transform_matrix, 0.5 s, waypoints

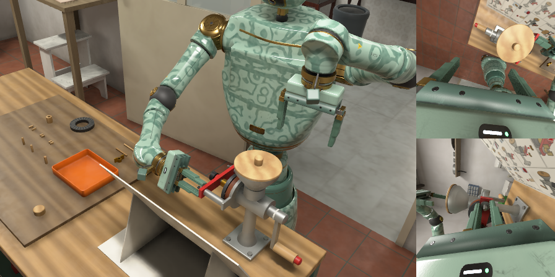R 611 45 159, 18 98 0, 41 -7 -91, 20. L 528 266 379, 0 0 -100, 0 -100 0, 110. Base. Camera 1299 457 879, -71 -41 -57, -52 85 4
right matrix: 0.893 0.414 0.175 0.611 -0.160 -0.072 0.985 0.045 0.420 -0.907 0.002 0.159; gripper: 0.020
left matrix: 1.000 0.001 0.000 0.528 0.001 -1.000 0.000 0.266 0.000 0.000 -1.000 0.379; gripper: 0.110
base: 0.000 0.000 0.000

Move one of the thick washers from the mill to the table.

right matrix: 0.892 0.416 0.175 0.607 -0.156 -0.081 0.984 0.025 0.424 -0.906 -0.007 0.158; gripper: 0.000
